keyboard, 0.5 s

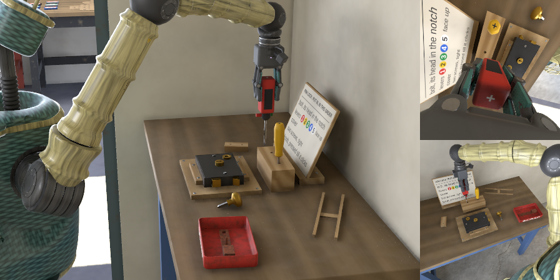R 169 590 1923, -3 100 0, -98 -2 -19, 42. Base. Camera 852, 0 36 93, 100 0 0

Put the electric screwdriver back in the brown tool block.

> d18 f10 s3 e2 x10
